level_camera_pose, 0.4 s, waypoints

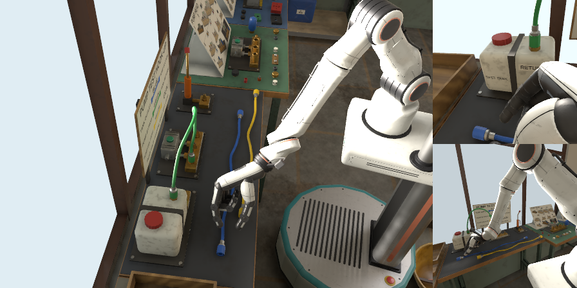R 82 1043 683, -7 75 -65, -99 0 11, 18, tips 22 38 176, 22 95 178, 9 61 105, -14 58 93, -30 55 84. Camera 1115, 3 72 70, 100 -4 0
R521761421493575435401500511018t500500500i500500500m500500500r500500500l500500500

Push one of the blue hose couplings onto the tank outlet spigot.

R518764415492575435401500512011t500507499i500493499m499501500r499500500l501500500
